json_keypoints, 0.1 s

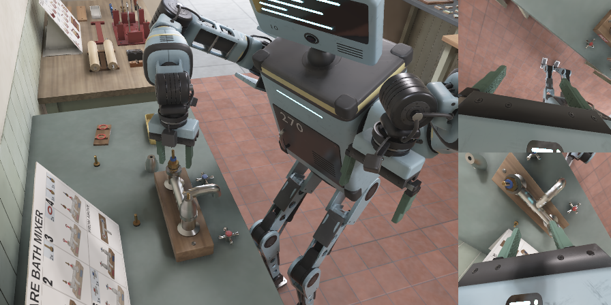R 503 -83 212, -1 0 -100, -64 76 0, 59. L 339 352 342, 0 0 -100, 0 -100 0, 110. Base. Camera 900 587 850, -51 -60 -62, -79 62 5
{"right": {"points": [504.0, -82.6, 332.1, 528.5, -113.4, 212.0, 477.5, -52.9, 212.1]}, "left": {"points": [338.7, 351.3, 462.2, 338.6, 286.6, 342.1, 338.6, 416.6, 342.3]}, "base": [0.0, 0.0, 0.000]}

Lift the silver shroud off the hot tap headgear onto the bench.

{"right": {"points": [514.8, -28.3, 331.6, 537.6, -59.6, 211.3, 491.5, 4.7, 211.8]}, "left": {"points": [338.6, 351.3, 462.2, 338.6, 286.5, 342.2, 338.6, 416.5, 342.3]}, "base": [0.0, -0.1, 0.000]}
